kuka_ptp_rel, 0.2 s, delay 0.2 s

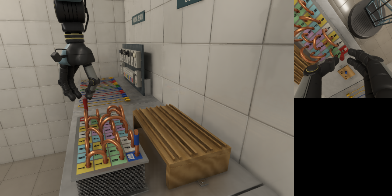R joints 40 74 41 130 -113 44 -46, 481 7 203, 1 -2 -100, -76 65 -2, 23, tips 0 -24 176, 30 22 178, 0 22 178, -30 124 157. Torso joints 931. Camera 512 -628 382, 31 89 -32, 94 -33 -2

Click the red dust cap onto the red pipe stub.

PTP_REL {A1 -0.17, A2 0.64, A3 -0.38, A4 -0.39, A5 -0.67, A6 0.02, A7 0.32}
GRIP(23.5)
